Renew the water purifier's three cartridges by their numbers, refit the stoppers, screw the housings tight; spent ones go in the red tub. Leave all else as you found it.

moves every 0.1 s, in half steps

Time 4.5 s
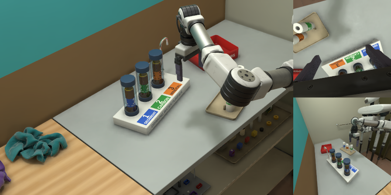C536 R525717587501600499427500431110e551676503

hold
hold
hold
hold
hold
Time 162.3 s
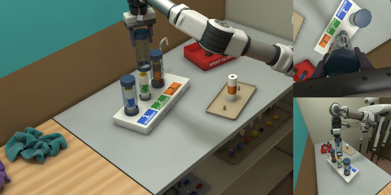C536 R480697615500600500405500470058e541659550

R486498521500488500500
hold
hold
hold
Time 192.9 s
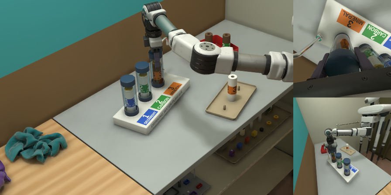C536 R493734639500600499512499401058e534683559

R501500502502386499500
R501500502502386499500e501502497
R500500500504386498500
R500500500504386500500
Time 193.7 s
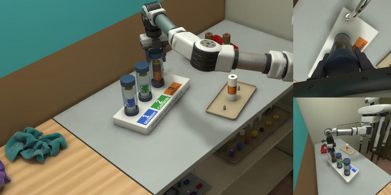C536 R493734639500600499595500531058e534681559

R500500500503386501500
R500498500502386499500
R501498502502386499500
R501498502502386499500
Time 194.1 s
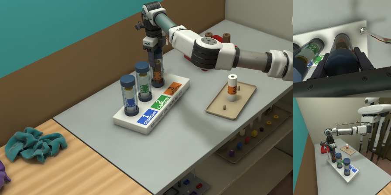C536 R493734639500600499541501591058e535678559

R501498502502386499500
R501498502502386499500
R501498502502386499500
R501498502503386501500
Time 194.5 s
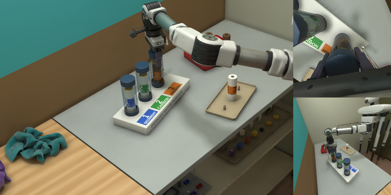C536 R493734639500600499461501592058e535675559

R501498502503386501500
R501498502503386501500
R501498502503384501500
R502498504503386501500
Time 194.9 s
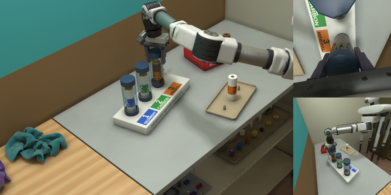C536 R493733639500600499409501542058e536672560

R502498504503396501500
R501500502503436501500
hold
hold
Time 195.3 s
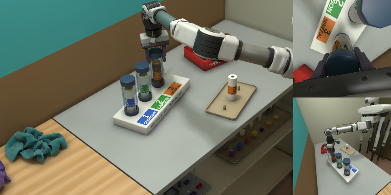C536 R493733639501600499401500484058e537670560

R501500502501500502512
hold
hold
hold
hold
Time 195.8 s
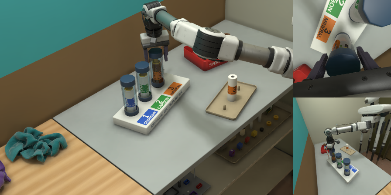C536 R493733639500600499401500484070e537670560

hold
hold
R498500501500522500500
R498498501500556500500
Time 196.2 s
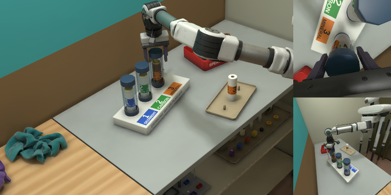C536 R493733639500600500400500495070e537670560

R500500500500578500500
R502500499500584500500
R500500500500564500500
R500500500501530502500
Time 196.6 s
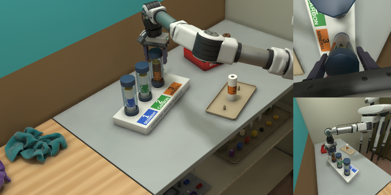C536 R493733639500600500410500544070e536673559

R500500500
R500500500500500500500
hold
R500500500500500500460
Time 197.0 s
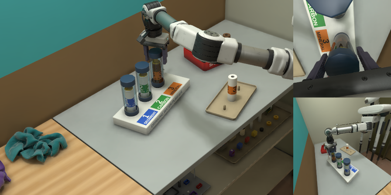C536 R493733639500600500411500545070e536673559

R500500500500500500460
R500498500500500500460
hold
R500500500
R500500500500500500460
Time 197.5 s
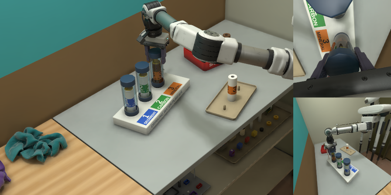C536 R493733639500600500411500545058e536673559

R500500500500500500490
R500500500500480500490
R500498500500450500490
R500494500500428500500
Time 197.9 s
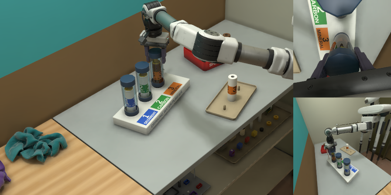C536 R493733639500600500404500530058e536672559

R500492500500422500500
R502492499502442499500
R502492499500472500500
hold
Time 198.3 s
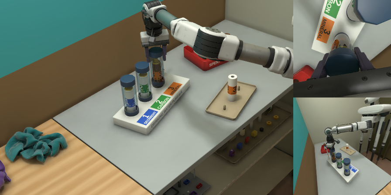C536 R493732639500600500401500489058e537669560

hold
hold
R500500500
hold
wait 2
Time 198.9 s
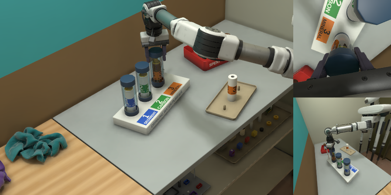C536 R493732639499600500401499489058e537670560

R500482500
R500462500e504492498
R502432499500502500500
R502408499502504499500
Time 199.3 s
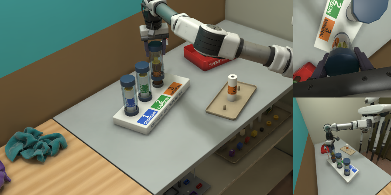C536 R493722639500600500400499490058e538667560

R500392500
R502390499500504500500
R505396493
R510410484500504500500
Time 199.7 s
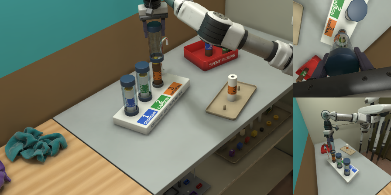C536 R494700638500600500400500493058e542659563

R514444466500504500500
R521484449500504500500
R527526434
R532554425499504498500e494524400
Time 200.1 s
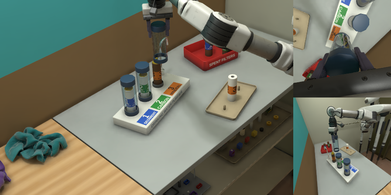C536 R497698629499600500400499495058e544654552

R532568423499504498500e493538398
R531572424500504500500e502532402
R533572425
R533572425499502498500
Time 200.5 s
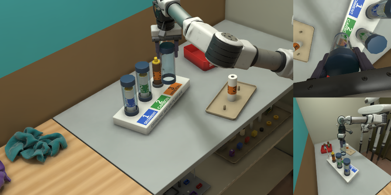C536 R505714610499600500400499498058e544660531

R532574425499504498500
R529578429
R525586443500504500500
R517592458
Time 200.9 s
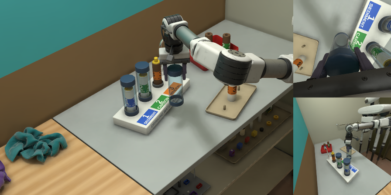C536 R511732597500600500400500501058e547666515

R509584478
R503568492500502500500
R499544498e491526500
R500524500e494518501
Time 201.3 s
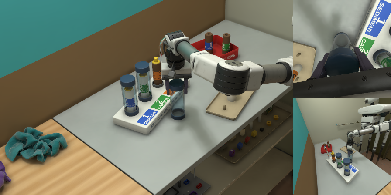C536 R511745595500600500400500502058e547673512

R500508500
hold
hold
R500504500500500500516
R500502500
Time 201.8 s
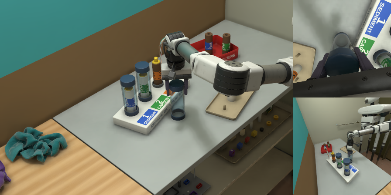C536 R511745595499600500400499502058e546673512

hold
hold
hold
hold
hold
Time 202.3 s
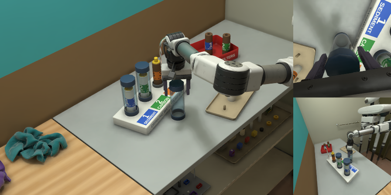C536 R511745595499600500400499502074e546673512

hold
hold
R500486500
R500468500
R502438499
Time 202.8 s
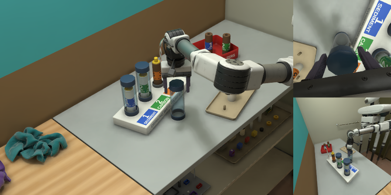C536 R511741595500600500400500502074e547672512

R501416502
R496404513
R488408529
R478426554
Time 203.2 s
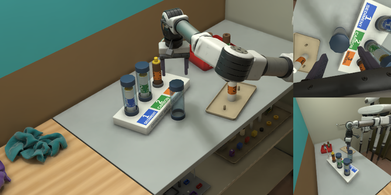C536 R510721599499600500400499502074e549663515

R468448575
R462474589e462504592
R460492593
R459502595500500500500
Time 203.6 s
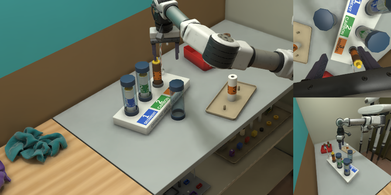C536 R502716617500600500400500502074e542663533

R459504595
R459514591
R463528582
R472552559
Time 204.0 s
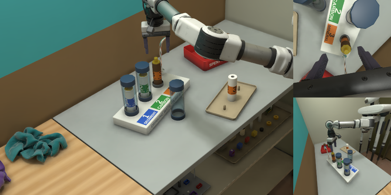C536 R495719634500600499400500502074e538667555

R482566536
R491562513
R498544505
R499522498
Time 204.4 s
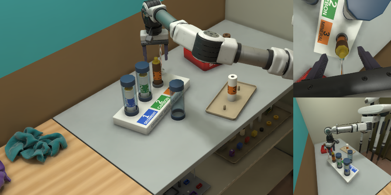C536 R493731639500600500400500502074e536673559

R500506500
R500500500
hold
R500500500500500500460
R500500500500500500460
R500500500500500500460
hold
